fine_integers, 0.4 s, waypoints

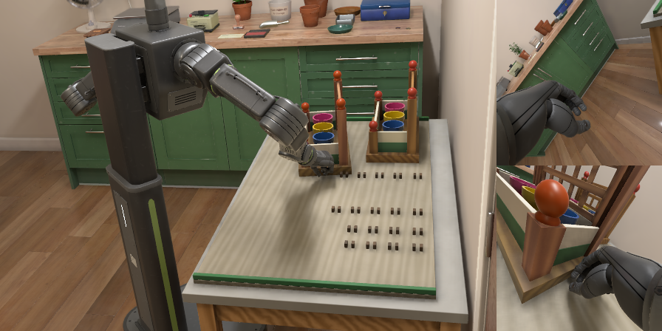R 405 -268 36, 22 28 -93, 97 -17 18, 5, tips 13 30 105, 20 49 105, 5 48 105, -8 34 55, -18 33 50. L 241 495 139, -1 3 -100, -90 -43 -1, 16, tips 12 -25 105, 20 -53 106, 5 -54 105, -8 -34 56, -18 -33 50. Base. Camera -662 -1671 910, 45 79 -43, 84 -54 -10
40482,-26823,3568,-22859,-19805,-5461,548,1294,3028,10481,1982,4864,10545,527,4807,10530,-816,3371,5532,-1755,3318,5009,24058,49490,13894,-26394,16658,343,1554,1224,-2532,10450,1968,-5331,10564,503,-5362,10521,-826,-3355,5585,-1807,-3287,5048,0,0,0

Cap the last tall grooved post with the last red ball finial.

41707,-25303,3598,-22761,-19886,-5464,568,1305,2989,10491,2008,4809,10533,527,4777,10559,-828,3455,5563,-1743,3239,4950,23998,49455,13928,-26394,16658,348,1546,1228,-2527,10466,1969,-5325,10565,433,-5366,10521,-819,-3375,5516,-1803,-3264,4998,-2,-8,-4
